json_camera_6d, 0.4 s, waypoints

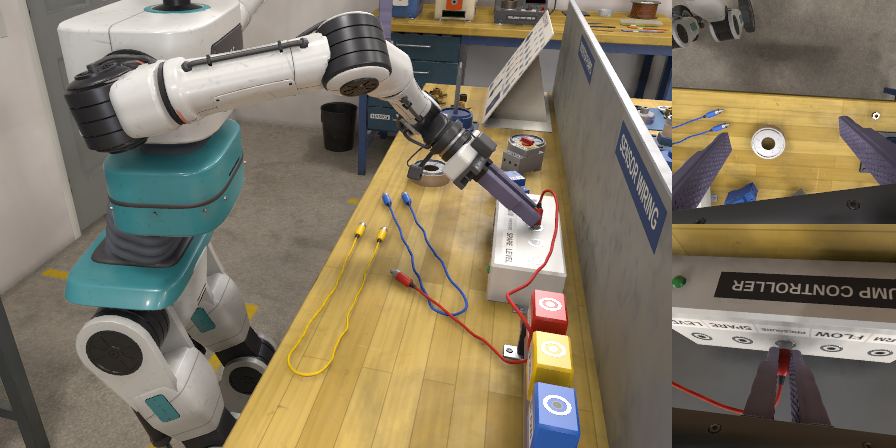R 332 -17 985, 74 67 -3, 43 -43 80, 13. L 104 -386 1268, 0 88 48, 7 -47 88, 128. Base. Camera 548, 0 -88 -48
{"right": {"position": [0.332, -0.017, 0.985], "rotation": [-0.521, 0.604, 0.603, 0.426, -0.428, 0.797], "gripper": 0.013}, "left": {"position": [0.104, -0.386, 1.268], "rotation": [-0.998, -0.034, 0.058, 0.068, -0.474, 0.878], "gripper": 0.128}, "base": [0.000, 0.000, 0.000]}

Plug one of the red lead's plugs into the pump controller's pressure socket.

{"right": {"position": [0.332, -0.017, 0.984], "rotation": [-0.526, 0.595, 0.608, 0.429, -0.431, 0.794], "gripper": 0.030}, "left": {"position": [0.104, -0.386, 1.268], "rotation": [-0.998, -0.035, 0.059, 0.068, -0.474, 0.878], "gripper": 0.128}, "base": [-0.001, 0.000, 0.000]}
